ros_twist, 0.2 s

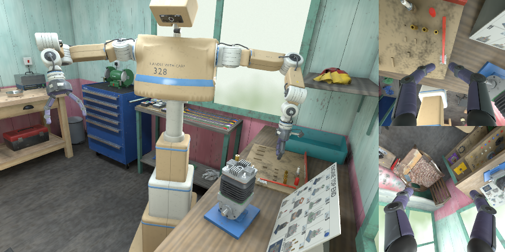R 404 -371 1212, 30 33 -89, -35 91 22, 120, tips 0 -68 146, 0 68 147. L 173 554 1021, 0 0 -100, 99 -11 0, 27, tips 0 22 146, 0 -21 146. Base. Camera 1174 189 1519, -93 -8 -36, -11 99 6

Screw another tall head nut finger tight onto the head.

right_twist: {linear: {x: 0.000, y: 0.000, z: 0.000}, angular: {x: 0.00, y: 0.00, z: 0.00}}
right_gripper: {position: 0.120}
right_thumb: {thumb_x: 0.000, thumb_y: 0.000, thumb_z: 0.000}
right_index: {index_x: 0.000, index_y: 0.000, index_z: 0.000}
left_twist: {linear: {x: -0.079, y: 0.088, z: -0.056}, angular: {x: 0.01, y: -0.03, z: 0.71}}
left_gripper: {position: 0.027}
left_thumb: {thumb_x: 0.000, thumb_y: 0.000, thumb_z: 0.000}
left_index: {index_x: 0.000, index_y: 0.000, index_z: 0.000}
cmd_vel: {linear: {x: 0.000, y: 0.000}, angular: {z: 0.00}}
